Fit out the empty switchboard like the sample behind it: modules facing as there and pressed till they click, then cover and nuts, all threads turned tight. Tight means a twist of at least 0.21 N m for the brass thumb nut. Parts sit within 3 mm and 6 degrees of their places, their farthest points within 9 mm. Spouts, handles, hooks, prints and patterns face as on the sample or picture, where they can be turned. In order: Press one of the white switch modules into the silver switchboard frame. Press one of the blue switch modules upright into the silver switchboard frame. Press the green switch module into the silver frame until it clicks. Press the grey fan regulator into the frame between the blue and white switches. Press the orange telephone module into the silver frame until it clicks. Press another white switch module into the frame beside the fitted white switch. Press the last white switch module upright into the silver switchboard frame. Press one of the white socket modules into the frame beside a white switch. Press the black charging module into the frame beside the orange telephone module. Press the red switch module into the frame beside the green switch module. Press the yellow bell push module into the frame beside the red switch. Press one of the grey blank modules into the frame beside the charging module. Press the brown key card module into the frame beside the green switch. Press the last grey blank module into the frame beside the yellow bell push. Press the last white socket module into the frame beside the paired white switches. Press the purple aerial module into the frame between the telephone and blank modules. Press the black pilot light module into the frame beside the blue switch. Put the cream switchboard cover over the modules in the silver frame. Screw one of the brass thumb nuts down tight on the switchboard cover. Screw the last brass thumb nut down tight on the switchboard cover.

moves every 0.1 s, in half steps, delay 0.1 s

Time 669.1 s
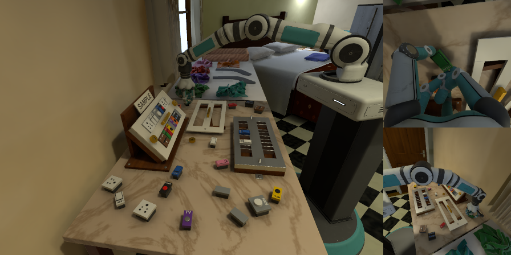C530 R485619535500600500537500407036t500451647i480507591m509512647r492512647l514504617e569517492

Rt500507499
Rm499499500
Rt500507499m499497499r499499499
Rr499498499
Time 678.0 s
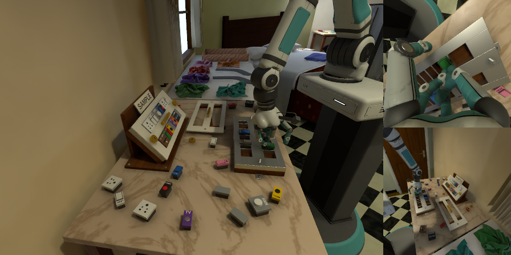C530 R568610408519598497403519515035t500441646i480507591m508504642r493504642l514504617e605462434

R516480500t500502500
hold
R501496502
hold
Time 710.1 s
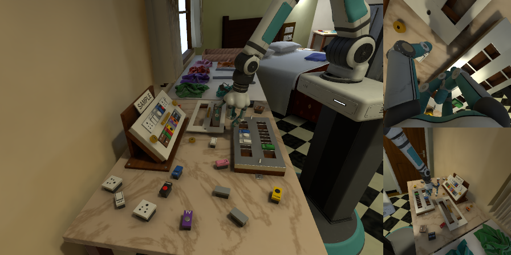C530 R534604442485599506591516461045t500441647i480507591m509513647r491514648l514504617e605459446

R415494606497548495500
R416494604497548495500
R416496604497546495500
R415498606497546497500
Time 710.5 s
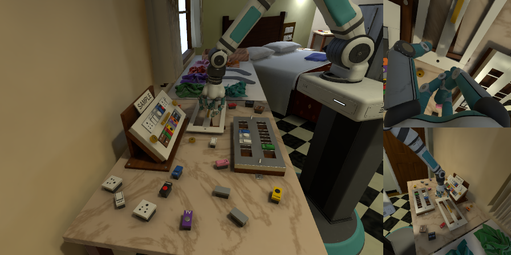C530 R515603466492599507571511431045t500441647i480507591m509513647r491514648l514504617e593467456

R415498606497548497500
R416498604497548497500
R416500602496546499500
R419500598494544500500
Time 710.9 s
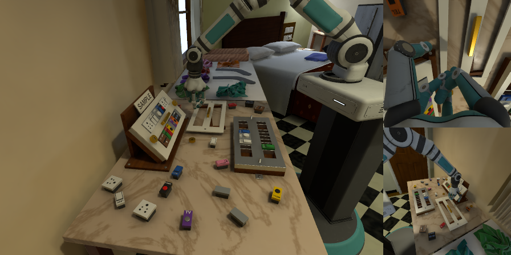C530 R496603489498600505542506409045t500441647i480507591m509513647r491514648l514504617e581480467

R423498593494542500500
R435508580496536501500
R447524566498530501500
R454532556499526502500
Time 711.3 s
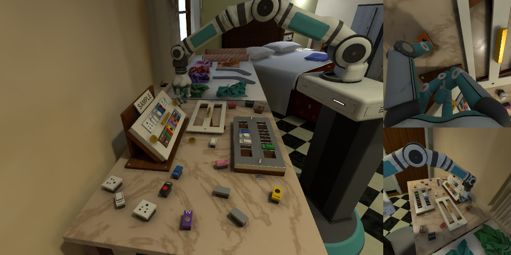C530 R480605508500600501513501401045t500441647i480507591m509513647r491514648l514504617e570499478

R467536539499518502500
R479532523499510502500
R491518510499506502500
R499504502
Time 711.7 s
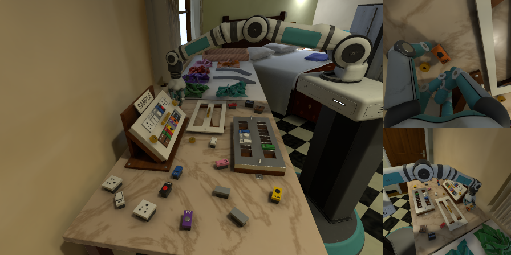C530 R473613516500600500500500400045t500441647i480507591m509513647r491514648l514504617e565518483

hold
hold
hold
hold
R503496497
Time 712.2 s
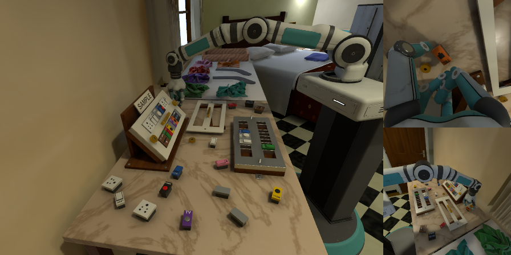C530 R473613516500600500500500400045t500441647i480507591m509513647r491514648l514504617e565519483

hold
hold
R501498498
hold
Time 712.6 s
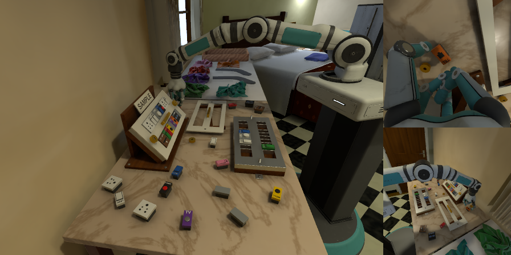C530 R473613516500600500500500400045t500441647i480507591m509513647r491514648l514504617e565518483

R502500499l502501497
R502514499
R502526501
R502526501
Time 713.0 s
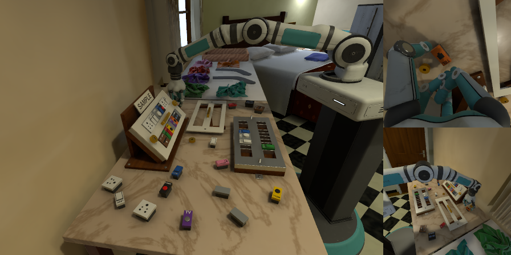C530 R473615515500600500500500400045t500441647i480507591m509513647r491514648l514504617e565520483

R502516501
R502506499
hold
hold
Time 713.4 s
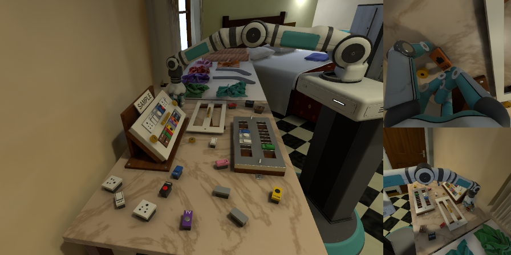C530 R473619516500600500500500400045t500441647i480507591m509513647r491514648l514504617e564523483

Rt500507500m499499500r500499499
hold
Rt500507500r500499499
Rt500506500r500499499
Rt500506500
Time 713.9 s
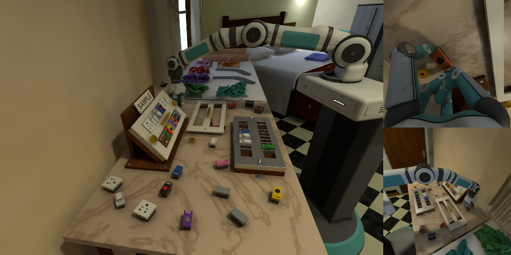C530 R473619516500600500500500400039t500447647i480507591m508512647r491513647l514504617e564522483

Rt500506500
Rt500506500r500499500
Rt500507499m501499499
Rm502498500r501497499
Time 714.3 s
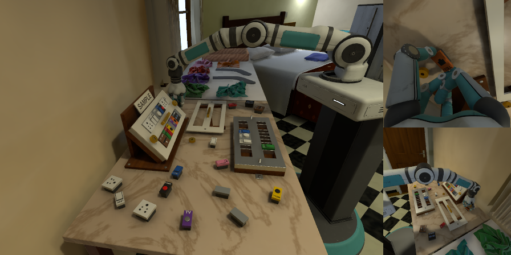C530 R473619516500600500500500400036t500453647i480507591m508513647r491513647l514504617e564522483

Rt500507499m502497499r501496498
Rr500495498
Rm500496499
Rt500511498m499495498r500494498l503502496
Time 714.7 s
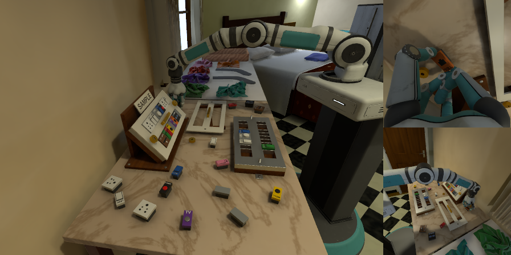C530 R473619516500600500500500400035t500454647i480507591m509513647r492513647l514504617e564522483

R513490491500506500500t500514497m499494497r500493497
R524480482500512500500t500514497m498493497r500492497
R540468467500520500500t500515497m498492496r500490496l503501496
R555464457500526500500m498490496
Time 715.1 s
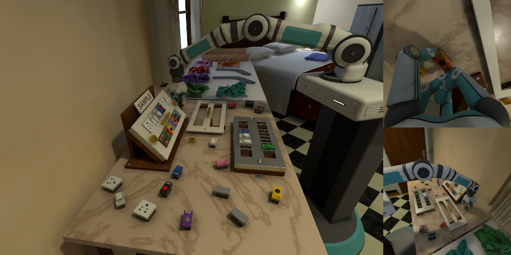C530 R476616513500600500493500400035t500455647i480507591m508513647r491513647l514504617e565516482

R566460447500532500500m499490496
R577458438501540498500
R587458430501544498500
R597466425500548500500
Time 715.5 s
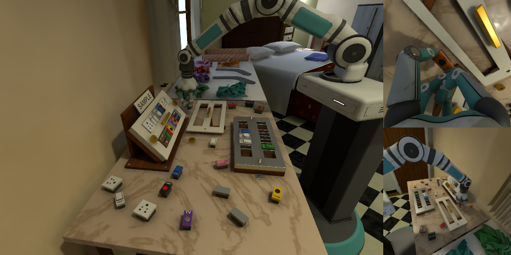C530 R492608501499600500466500406034t500455648i480507591m508513647r491513647l514504617e573493476

R605476419498552499500
R608488415499554498500
R606496415499556498500
R608500415499556498500
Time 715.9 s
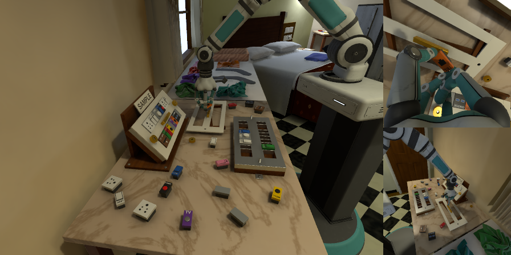C530 R514603482499600501432500427034t500455648i480507591m508513647r491513647l514504617e587473467

R608500415499554498500
R605498417498554499500
R605498417498554499500
R607500417499556498500
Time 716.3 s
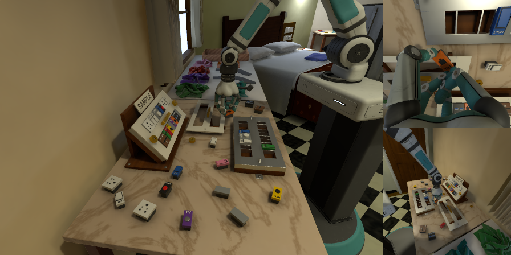C530 R538603464499600501408499461034t500455648i480507591m508513647r491513647l514504617e600462459

R605500417499556498500
R600500421498550499500
R589500431498546499500
R566500449499534498500
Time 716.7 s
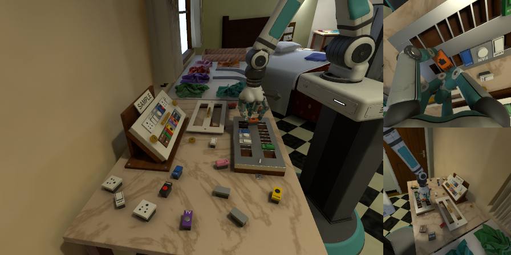C530 R560603446499600501400499500034t500455648i480507591m508513647r491513647l514504617e614455451

R541500470499522498500
R518498486
R505498497498502499500
hold
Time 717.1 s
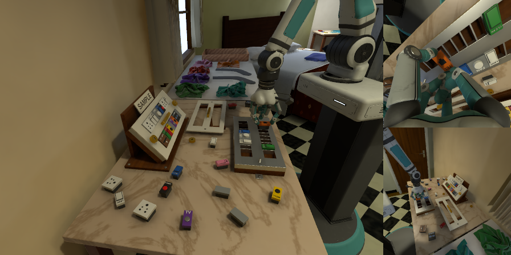C530 R568603439500600501401500515034t500455648i480507591m508513647r491513647l514504617e620453449

hold
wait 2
R501500502
R501500504
hold
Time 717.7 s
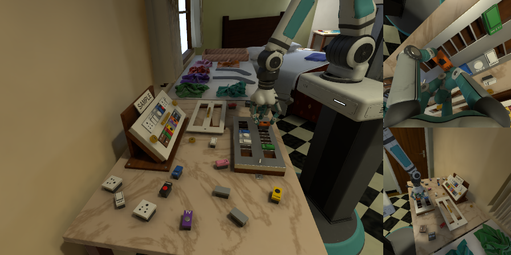C530 R568604439500600500401500515034t500455648i480507591m508513647r491513647l514504617e619453449

hold
hold
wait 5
R503504503496500505500
R505508505493498511500
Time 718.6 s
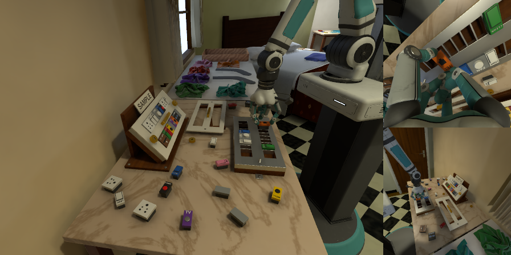C530 R568604440499600500401499515034t500455648i480507591m508513647r491513647l514504617e619453449

R505514505
R503518503
R500516500499500502500
R500512500
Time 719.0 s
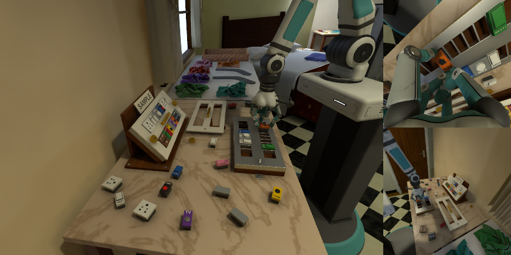C530 R568607440495600497401496514034t500455648i480507591m508513647r491513647l514504617e618454449

R501510502
R501510502
R499512502
R499510502
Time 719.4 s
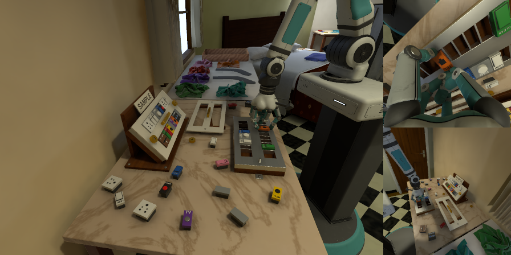C530 R568610440495600497401495514034t500455648i480507591m508512647r491512647l514504617e615455449

R501508502
hold
hold
R502504501t500509498m500494498r501499500l501501498
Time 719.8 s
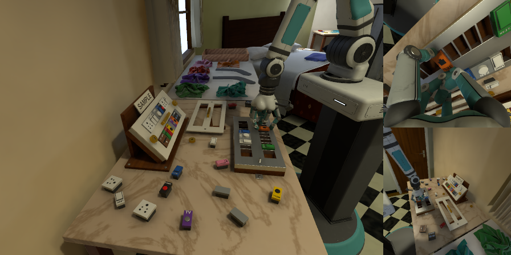C530 R568610440495600497401495514034t500455648i480507591m508512647r491512647l514504617e614455449

R502502501
hold
Rr501498499
hold
Rt500505499m500496499
Rt500496500m500499499r499501500
Rt500496501
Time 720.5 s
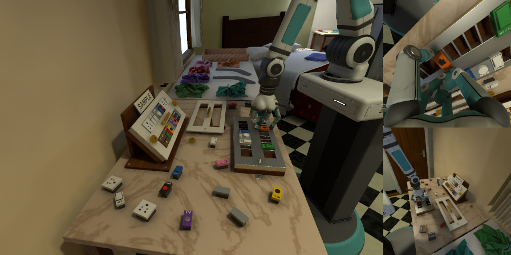C530 R569610440495600497401495514035t500454648i480507591m508513647r491513648l514504617e614455449

Rt500495501
Rt500495501
Rt500497500
hold
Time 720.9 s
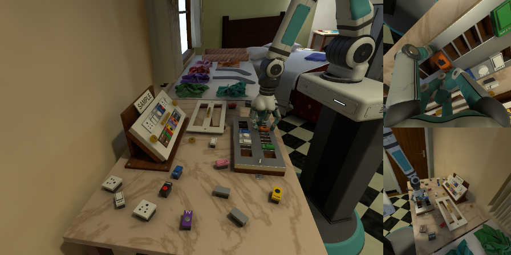C530 R568611440494600497401495514040t500448649i480507591m508513647r490514648l514504617e614456449

Rt500498500
Rt500498500
hold
Rt500498500m500499500
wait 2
R496482501500500485500t500493499l503501496
R498466501500500471500
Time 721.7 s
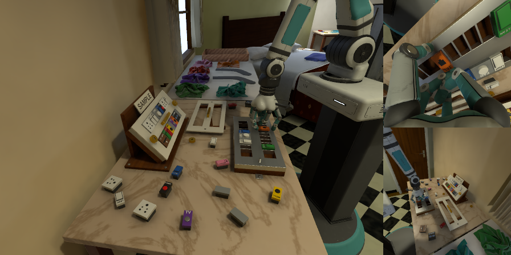C530 R569610440496600497401497514044t500444649i480507591m508514647r490515648l514504617e614455449

R521474498501500467500t500496499
R545494494500500469500t500500499l503501496
R535512495501500482500t500502499
R513524499
